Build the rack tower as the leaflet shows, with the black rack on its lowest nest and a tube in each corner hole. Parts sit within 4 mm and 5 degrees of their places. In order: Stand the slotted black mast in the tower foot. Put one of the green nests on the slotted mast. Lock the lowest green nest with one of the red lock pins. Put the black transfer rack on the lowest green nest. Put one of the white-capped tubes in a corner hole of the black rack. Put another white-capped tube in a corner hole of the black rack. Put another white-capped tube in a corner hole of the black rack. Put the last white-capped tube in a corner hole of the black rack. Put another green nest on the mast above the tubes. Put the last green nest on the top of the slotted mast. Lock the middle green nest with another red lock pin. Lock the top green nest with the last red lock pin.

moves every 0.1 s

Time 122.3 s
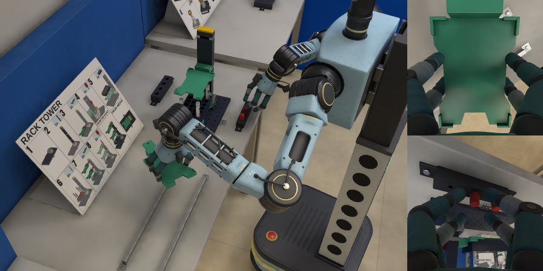C544 R543757565453588496507500400022t519481631i519519631m481520631r481480631e615733623 L475732471488598518586501552072t519544631i519456631m481458631r481542631e544704424

L512461566502526499500
L512461565503526499500
L512461564503526499500
L512461564504526499500
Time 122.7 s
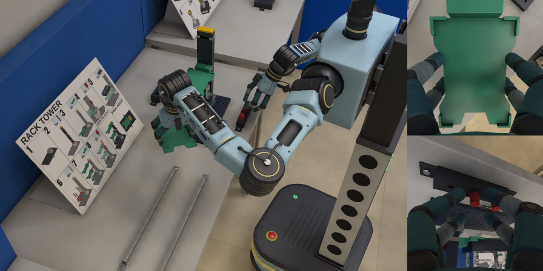C544 R543757565453588496507500400022t519481631i519519631m481520631r481480631e615733623 L479720492495598521597499525072t519544631i519456631m481458631r481542631e532688426

L512460565504526499500
L512460565505526500500e475430532
L512460565505525500500
L512461566506525500500
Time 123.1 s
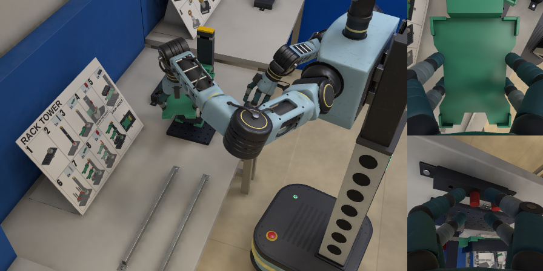C544 R543757565453588496507500400022t519481631i519519631m481520631r481480631e615733623 L482708512503597524600498497072t519544631i519456631m481458631r481542631e523664435

L512464565506524501500
L512467562506522501500
L512473555505518501500
L512480546504513500500
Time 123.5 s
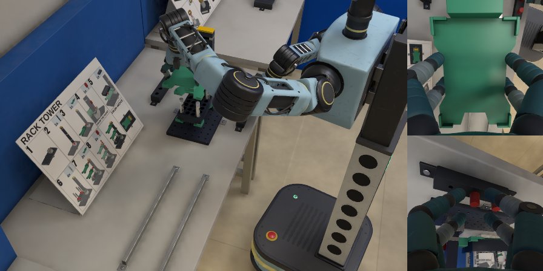C544 R543757565453588496507500400022t519481631i519519631m481520631r481480631e615733623 L486698531509596527596499472072t519544631i519456631m481458631r481542631e518650449

L510487535504509500500
L507492524
L505496514
L503498507
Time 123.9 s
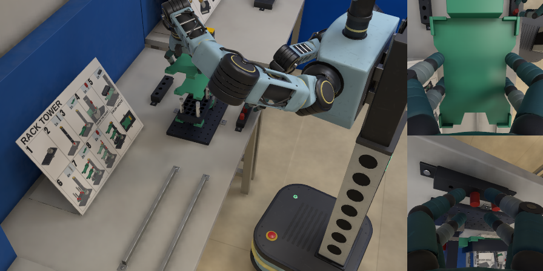C544 R543757565453588496507500400022t519481631i519519631m481520631r481480631e615733623 L488695540511595529594500465072t519544631i519456631m481458631r481542631e517647456

hold
hold
hold
L502499502
L503499504501500500500
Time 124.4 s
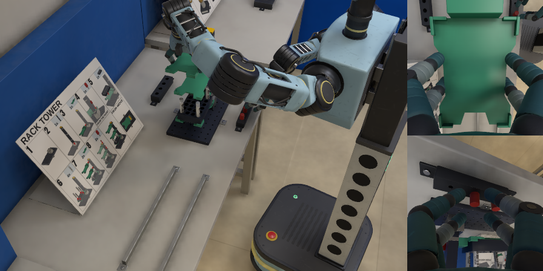C544 R543757565453588496507500400022t519481631i519519631m481520631r481480631e615733623 L488695541511595530594500465072t519544631i519456631m481458631r481542631e516647457

L504499507
L505500510502500500500
L506499514
L508499518
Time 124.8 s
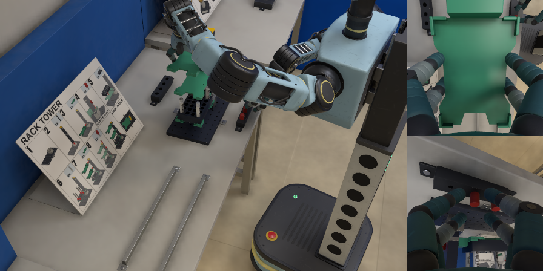C544 R543757565453588496507500400022t519481631i519519631m481520631r481480631e615733623 L489695544511594531594500465072t519544631i519456631m481458631r481542631e516646458

L509499521
L510499523
L509499521
L508499518
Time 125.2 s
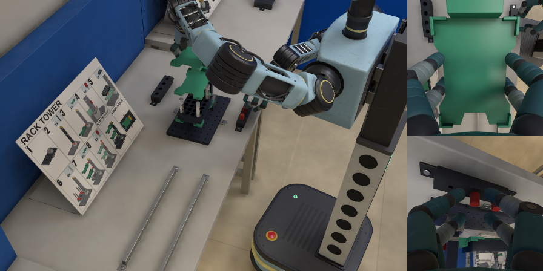C544 R543757565453588496507500400022t519481631i519519631m481520631r481480631e615733623 L492695551511594531594500465072t519544631i519456631m481458631r481542631e515644464

L506499513
L505499508
L503499504
hold
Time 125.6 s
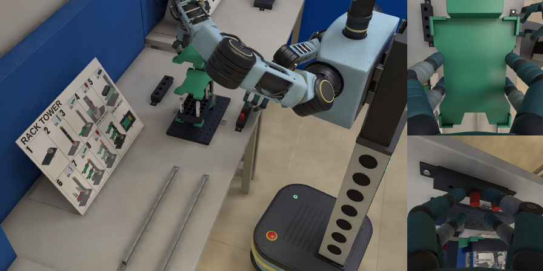C544 R543757565453588496507500400022t519481631i519519631m481520631r481480631e615733623 L493695555511594531594500465072t519544631i519456631m481458631r481542631e515643466

L502499501
hold
hold
R501504501500501500500
R501509501
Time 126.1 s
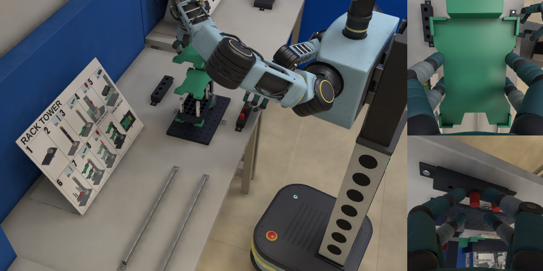C544 R543758565453588497507500400022t519481631i519519631m481520631r481480631e615733623 L493695555511594531594500465072t519544631i519456631m481458631r481542631e515643466

R501515501
R501519501
R502517500 Lt499481498m500528495r500474496
R501513501
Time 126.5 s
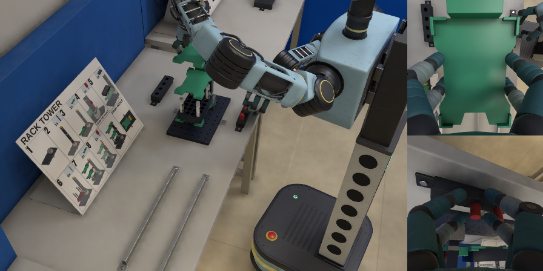C544 R543763565453588497506500400021t518481630i519519631m481520631r481480631e617733623 L493695555511594531594501465072t519544631i519456631m481458631r481542631e515643466

R501509500
hold
Rt500498501 Li500530496m500527496
Rt500503501i500496500m500496500r500504500
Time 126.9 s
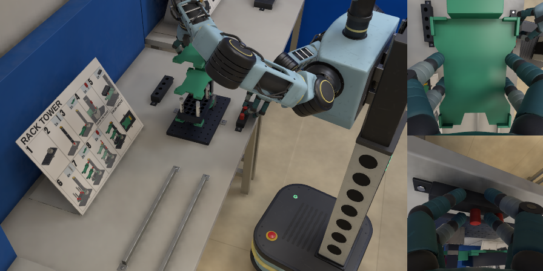C544 R543765565453588497506500400021t519481631i519519631m481520631r481480631e618734623 L493695555511594531594501465072t518544631i519456631m481458631r481542631e515643466

hold
Rt500505500i500496500m500496500r500504500
Rt500506499i500496500m500496500r500504500
Rt500506499i500496500m500496500r500504500
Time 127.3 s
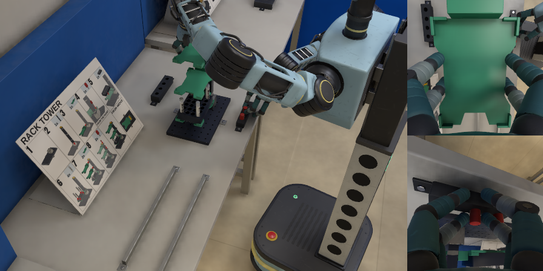C544 R543765565453588497506500400012t519486631i519515631m481516631r481484631e618734623 L493695555511594531594500465072t518544631i519456631m481458631r481542631e515643466

Rt500505500i500496500m500496500r500505500
Rt500504500i500496500m500501500r500499500
Rt500504501i500496500r500499500
Rt500504500i500496500
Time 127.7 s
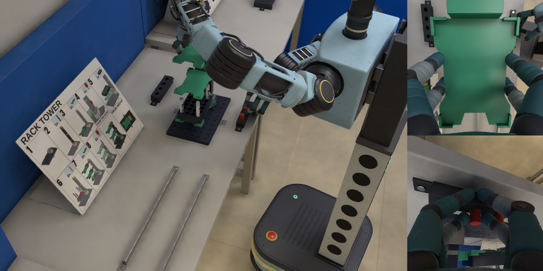C544 R543765565453588497506500400001t519493631i519510631m481516631r481484631e618734623 L493695555511594531594500465072t518544631i519456631m481458631r481542631e515643466

Rt500504500i500496500
Ri500496500
Rt500502499i500498499m500497499r500504499
Rt500504499i500495498m500494499r500507498
Rt500504498
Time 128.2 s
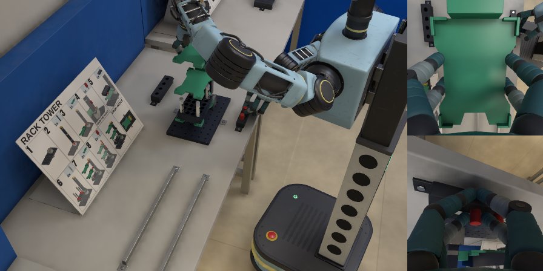C544 R543765565453588497506500400000t519495631i519508631m481515631r481486631e618734623 L493695555511594531594500465072t518544631i519456631m481458631r481542631e515643466

Ri500495498m500495499
hold
Rm500495498
hold
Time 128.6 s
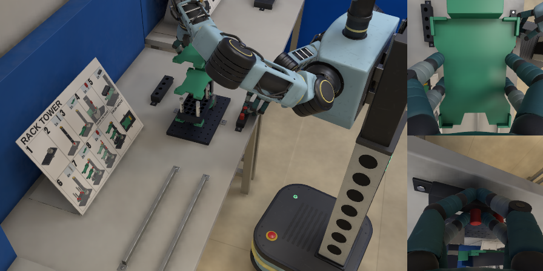C544 R543765565453588497506500400000t519495631i519508631m481515631r481486631e618734623 L493695555511594531594500465072t518544631i519456631m481458631r481542631e515643466

hold
R501495501t500502499 Lt500490500i500515499m500514499r500487499
R501489501500499500500 Lt500499500i500499500m500501500r500499500
R498479504500497500500i500496498 Lt500502500i500498500m500498500r500502500
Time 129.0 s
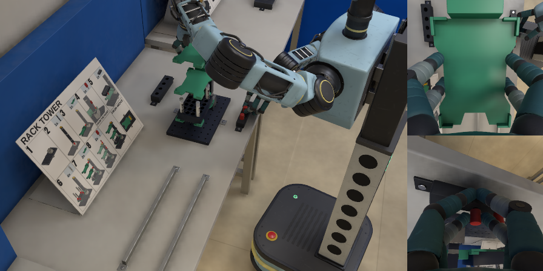C544 R543764565453588497506500400000t519495631i519508631m481515631r481486631e618734623 L493695555511594531594500465073t518544631i519455631m481458631r481542631e515643466

R494470507501493499500 Lt500504500i500496500m500496500r500504500
R487462513501488498500 Lt500509500i500491500m500490500r500510500
R482457517501482496500 L501498501t500509500i500491500m500489500r500511500
R479455521501478496500 L501495500t500505500i500496500m500492500r500507500
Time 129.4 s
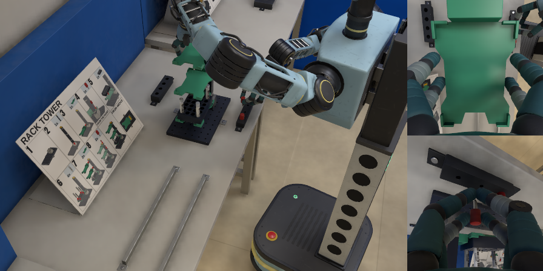C544 R540753569456589492518500402000t519495631i519508631m481515631r481486631e613730626 L493695555511594531594501465089t518553631i519447631m481449631r481551631e515643466

R476455523501476496500 L501489499m500498500
R476456525501475497500 L501480496t500499500r500500499
R475457525500474498500 L502472491r500499500
R475459525500474498500 L502465482
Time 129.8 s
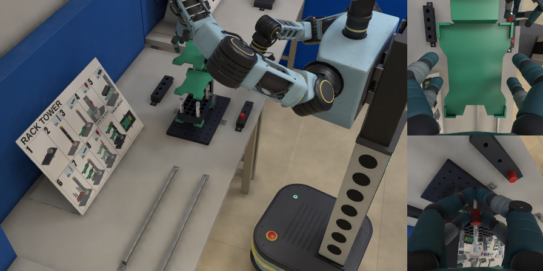C544 R532739576463591482544500410000t519495631i519508631m481515631r481486631e606721630 L493690554511594532594501465091t518553631i519447631m481446631r481553631e516642466

R475461525499474499500 L502464472
R475463524498474499500 L501470459
R475465524498474500500 L500482449
R475468524498474501500 L500500441e507525455
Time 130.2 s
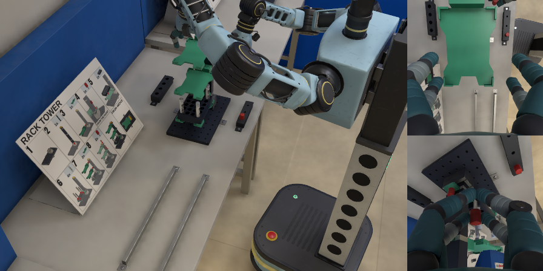C544 R524727584472592471568498427000t519495631i519508631m481515631r481486631e599712632 L493680543511594532594501465090t518553631i519447631m481447631r481553631e519642457

R475471524498474502500 L500516438
R475473525497475502500 L500530437
R475475523496476503500i500497498 L500540439
R476479517496478503500 L501546442
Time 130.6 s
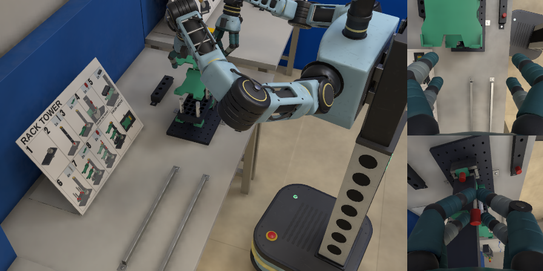C544 R515718592481590461586496449000t519495631i519508631m481515631r481486631e592704631 L492687523511594533594501465090t518553631i519447631m481447631r481553631e522655440

R476484508497482503500t500502498 L501550444
R479490496499488502500 L502553446
R482496487500493502500t500501499 L502555448
R488500484 L502556449
